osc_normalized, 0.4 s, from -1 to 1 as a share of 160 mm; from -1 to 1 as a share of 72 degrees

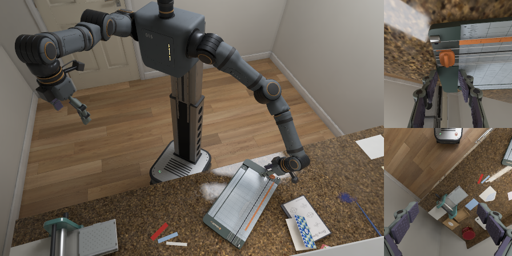R 606 10 553, 0 0 -100, 0 100 0, 106. L 164 614 33, -9 -45 -89, 98 -21 0, 42. Camera 865 566 1101, -56 -30 -78, -48 88 1

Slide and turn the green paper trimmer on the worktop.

[0.003, 0.000, 0.001, 0.000, 0.000, 0.000, -1.00, 0.115, 0.013, -0.005, 0.002, -0.004, -0.195, 0.40]
